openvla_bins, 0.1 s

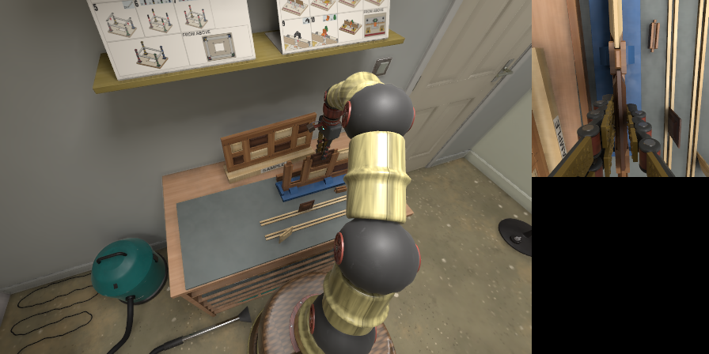R 246 -100 986, 2 63 78, 32 73 -60, 13. Camera 947, 0 -61 -79

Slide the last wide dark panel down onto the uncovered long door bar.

128 130 130 128 128 128 14
